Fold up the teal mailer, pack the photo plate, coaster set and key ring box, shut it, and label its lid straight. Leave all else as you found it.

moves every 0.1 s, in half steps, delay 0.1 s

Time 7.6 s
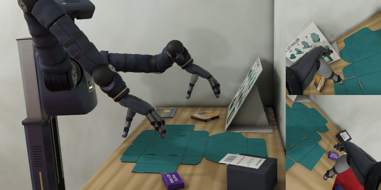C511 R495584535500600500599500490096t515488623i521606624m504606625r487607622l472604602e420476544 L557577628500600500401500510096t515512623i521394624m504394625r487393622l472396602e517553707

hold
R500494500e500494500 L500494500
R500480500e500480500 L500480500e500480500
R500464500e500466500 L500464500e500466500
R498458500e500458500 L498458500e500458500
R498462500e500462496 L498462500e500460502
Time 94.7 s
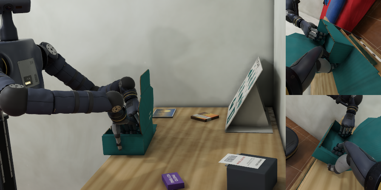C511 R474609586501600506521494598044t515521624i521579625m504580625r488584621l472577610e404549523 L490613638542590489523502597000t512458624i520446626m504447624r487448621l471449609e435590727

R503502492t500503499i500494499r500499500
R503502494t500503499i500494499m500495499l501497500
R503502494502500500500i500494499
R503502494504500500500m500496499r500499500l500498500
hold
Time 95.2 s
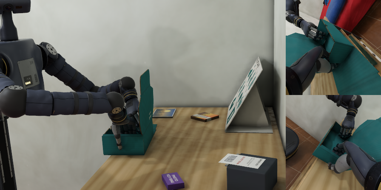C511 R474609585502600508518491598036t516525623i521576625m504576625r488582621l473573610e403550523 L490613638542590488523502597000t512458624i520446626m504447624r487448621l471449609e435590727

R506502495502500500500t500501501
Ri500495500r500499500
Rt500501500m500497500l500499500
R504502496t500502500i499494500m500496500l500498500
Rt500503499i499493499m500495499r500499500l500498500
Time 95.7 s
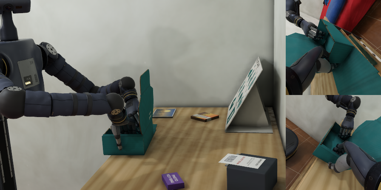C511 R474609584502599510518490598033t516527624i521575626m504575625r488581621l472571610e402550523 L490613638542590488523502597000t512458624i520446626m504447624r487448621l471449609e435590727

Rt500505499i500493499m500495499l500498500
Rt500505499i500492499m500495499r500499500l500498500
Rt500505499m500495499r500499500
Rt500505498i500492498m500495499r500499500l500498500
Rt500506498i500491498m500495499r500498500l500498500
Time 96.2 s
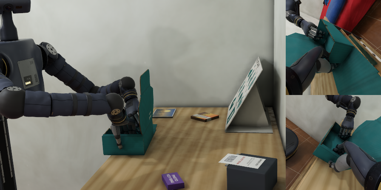C511 R474609584502599510518490598023t516533623i521570626m504571625r488580621l472568610e402550523 L490613638542590488523502597000t512458624i520446626m504447624r487448621l471449609e435590727

Rt500506499m500495499
Rt500506499i499492498r500498500
Rt501507498i499492498m500496499r500498500l501498500
R506502497508500499500t501509497i500491498m500495499r500498500
R506502495520500498500t501509497i500490498r500498500
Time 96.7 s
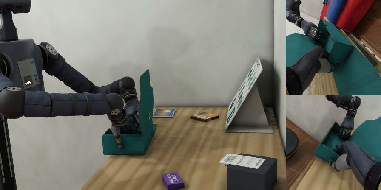C511 R474609584502599510518490598016t516536622i521567625m504568625r488578621l472566610e402550523 L490613637542590489523502597000t512458624i520446626m504447624r487448621l471449609e435590727

R505504493524500496500t501511497i500490498m500495499r500498500l500499500
R505502493524500496500t501512496i499490497m500494498r500497500
R506502495522500498500t501513495i499488497l500497499
R506502495520500498500t501514495i499487497m500493498r500497500
R506502495516500497500t501515494i500487496r500497500
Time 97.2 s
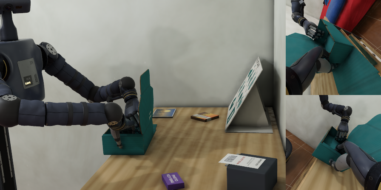C511 R474609584505596529517471594013t516537622i521566625m504566625r488574621l472566610e398557522 L490613637542590489523502597000t512458624i520446626m504447624r487448621l471449609e435590727

Rt501517494i500486496m500493498r500497500
Rt501518493i500486495m500492497r500497499
R506502499t501519492i499485495r500497499
Rt501520492r500497500
Rt502521491i499484494m501491497
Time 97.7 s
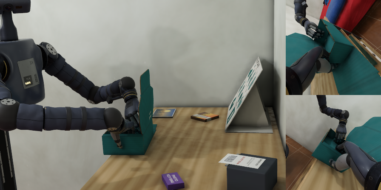C511 R474609583506593535516464592012t516538622i521565626m504565625r488569621l472566609e397559522 L490613637542590489523502597000t512458624i520446626m504447624r487448621l471449609e435590727

Rr500498500
Rt501510497i500492498m500496499r500500499l500498500
Rt500499500i500501500m499500500r500501500l500501500
Rt500498500i500502500m499502500r500503500l500502500
Rt500498500i500502500m500503500r500503500l500503500
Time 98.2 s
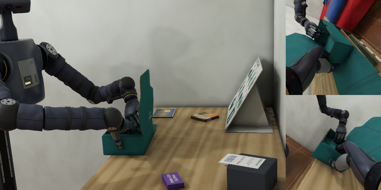C511 R474608583506593535516464592015t517536622i521566626m504566626r488568621l472567610e397559522 L490613637542590489523502597000t512458624i520446626m504447624r487448621l471449609e435590727

Rm500501499r500501500
Rt500501499m500499499r500496500l499500500
R504504502494500503500t499500499i500500499m500500499r500496500l500501500
R507504505484500503500i500499499l500500499
R507502507478500506500t499499500i499501500m500501500r500499500l500502500
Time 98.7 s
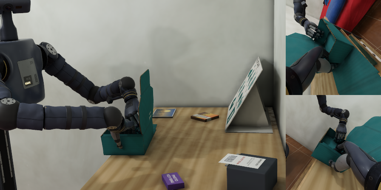C511 R474608584506594532517467593019t516534622i521568625m504569625r488567621l472569610e397558522 L490613637542590489523502597000t512458624i520446626m504447624r487448621l471449609e435590727

R507504509474500506500t499499500e520464502
R507508507476500504500i500501500r500501500
R507514505484500503500
R504520504488500503500t500501500
R506520503490500503500i500501500l500501500
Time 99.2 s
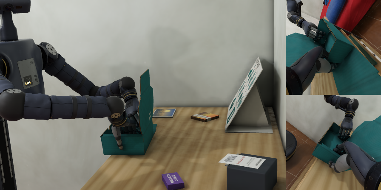C511 R474610585502599514518486597023t515531622i521570625m504570625r488568621l472571610e402552523 L490613637542590489523502597000t512458624i520446626m504447624r487448621l471449609e435590727

R506520503490500503500
R506520501488500503500 L505540506
R504518502
Rt501503499i500499500r500499499
Rt501504499
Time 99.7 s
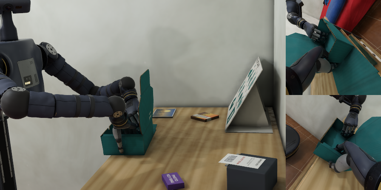C511 R474613585501600506518494598026t515530623i521571625m503571625r488569621l472572610e404551525 L490613638542590488523502597000t512458624i520446626m504447624r487448621l471449609e435590727

Rt500503500i500496499m501497499r500501500l500495500
Rt502518495i500488497m501493498r500499501
Rt503531487i499480494m501489496r500497500
Rt504534484i499480494m500489496r500496500
R504504502t504533484i499481493m500489496r500496499l500498500
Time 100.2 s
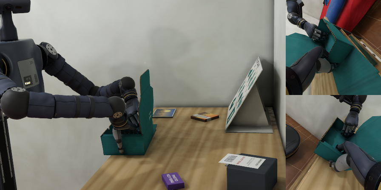C511 R474614584501600505518495598017t515535622i520566625m504567624r488568621l472567610e404551525 L490613637542590489523502597000t512458624i520446626m504447624r488448621l471449609e435590727

R504502502510500499500i500481494m500489497r500496499
R504500498520500496500
R504500496524500496500
R504500496524500496500t504528486i499481493r501496499
R506500497518500498500t504526487m501489495l501497499
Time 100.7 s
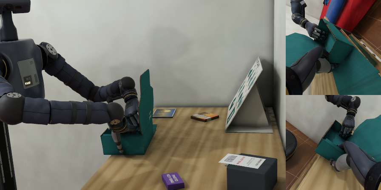C511 R474614583503598518518482597011t515540620i521565625m504565625r487566621l472566610e401555523 L490613637542590488523502597000t512458624i520446626m504447624r488448621l471449609e435590727

hold
R506500501504502500500
hold
hold
R504502504495502488500t504522490i500484494m500491496r500496499
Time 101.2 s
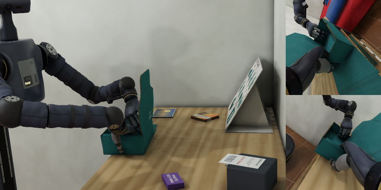C511 R474614583504597523517477596010t515540620i520564625m504565625r488566621l473566609e400557523 L490613637542590488523502597000t512458624i520446626m504447624r488448621l471449609e435590727

R500502504490504475500t503516494i500488496m500493497r500497499
R498500504487504469500t502512496i500490496m500495497r500498500l500498500e468484475
R498502504485504469500t502509497i500492497m500496498
R500502504485504471500t501508498i500493498m500497499
R500502502485504471500t501507498i500494498m500498499
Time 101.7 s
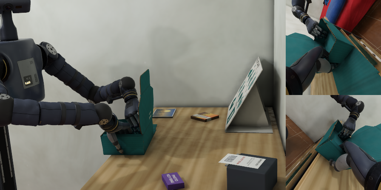C511 R474614584527596511515485598012t516537622i521564624m504565624r488565621l473564609e394554519 L490613637542590488523502597000t512458624i520446626m504447624r488448621l471449609e435590727

R500504502485502471500t501510497i500493498m500496499l500499500
R500504502485502473500t501509497
R502510502490502483500t500509498i500494499
R502516500t500508498l500499500
R504524500m500498500
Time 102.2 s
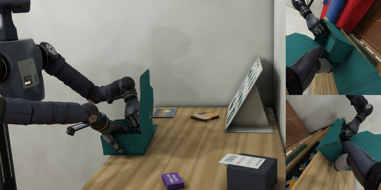C511 R473614584548588500515492599013t516536623i521564625m504564625r488564621l473563609e389552515 L490613637542590488523502597000t512458624i520446626m504447624r488448621l471449609e435590727

R504530500i500494499m500497500
R504530500
R504534498t502509497
R504536498t502510497m500497499
hold
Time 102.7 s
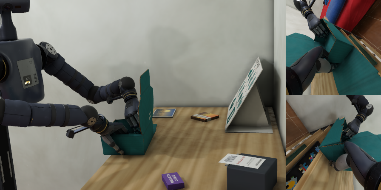C511 R473615584549587501515491599013t514535623i520563624m504563625r488563621l473562609e388553515 L490613638542590489523502597000t512458624i520446626m504447624r487448621l471449609e435590727

hold
Rt503520492i500490497m500495498r500499500l500499500
Rt505532484i500483494m501491496r500497499l500498500
Rt506535482i500481493m501490496r500497499
Rr500497499l500498500
hold
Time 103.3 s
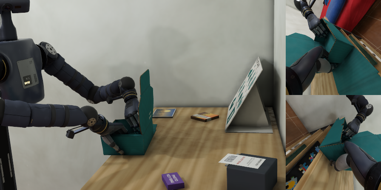C511 R473615584549587501515491598010t514537622i520562624m505561624r488562620l473561609e388554515 L490613638542590489523502597000t512458624i520446626m504447624r487448621l471449609e435590727

Rr500498500
hold
hold
R504518500t503518493i500491497m500496498r500499500l500500499
R504504498494500505500t500499500i500500501m500499500r500500499l500501500e508486499
R504502500t500498500i500502500m500501500r500502500l500502500
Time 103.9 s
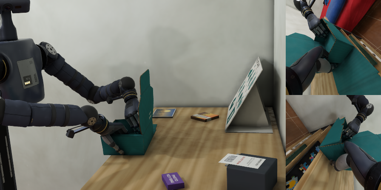C511 R473615584548588500515492599009t514537622i520561624m505561624r488561621l473560609e388553515 L490613637542590488523502597000t512458624i520446626m504447624r487448621l471449609e435590727

R506500499t500498500i500502500m500502500r500502500
R508492495499500494500 L504540504
R512484495497500486500
R514482497496500482500m500499499
R516484497496500482500i500498499m500498499
